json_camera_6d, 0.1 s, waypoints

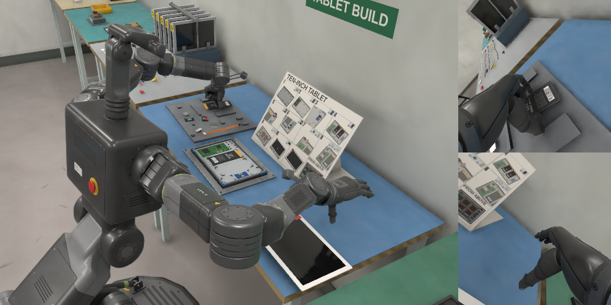R 326 146 1196, 36 65 66, 72 -65 24, 96, tips 15 -12 123, 21 106 124, 4 106 125, -13 107 122, -28 104 102. L -47 -205 1892, 0 84 55, 28 52 -80, 33, tips 16 -14 109, 15 -79 110, 6 -44 74, -10 -40 66, -22 -39 60. Base. Camera 878, 1 -84 -55
{"right": {"position": [0.326, 0.146, 1.196], "rotation": [-0.585, -0.395, 0.708, 0.725, -0.646, 0.239], "gripper": 0.096, "thumb": [0.015, -0.012, 0.123], "index": [0.021, 0.106, 0.124], "middle": [0.004, 0.106, 0.125], "ring": [-0.013, 0.107, 0.122], "little": [-0.028, 0.104, 0.102]}, "left": {"position": [-0.047, -0.205, 1.892], "rotation": [0.959, -0.151, 0.239, 0.283, 0.524, -0.804], "gripper": 0.033, "thumb": [0.016, -0.014, 0.109], "index": [0.015, -0.079, 0.110], "middle": [0.006, -0.044, 0.074], "ring": [-0.010, -0.040, 0.066], "little": [-0.022, -0.039, 0.060]}, "base": [0.000, 0.000, 0.000]}

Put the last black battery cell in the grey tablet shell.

{"right": {"position": [0.326, 0.146, 1.196], "rotation": [-0.585, -0.395, 0.708, 0.725, -0.646, 0.239], "gripper": 0.096, "thumb": [0.015, -0.012, 0.123], "index": [0.021, 0.106, 0.124], "middle": [0.004, 0.106, 0.125], "ring": [-0.013, 0.107, 0.122], "little": [-0.028, 0.104, 0.102]}, "left": {"position": [-0.047, -0.205, 1.892], "rotation": [0.959, -0.151, 0.240, 0.283, 0.523, -0.804], "gripper": 0.027, "thumb": [0.016, -0.017, 0.107], "index": [0.016, -0.077, 0.108], "middle": [0.006, -0.044, 0.073], "ring": [-0.010, -0.039, 0.065], "little": [-0.021, -0.039, 0.059]}, "base": [0.000, 0.000, 0.000]}
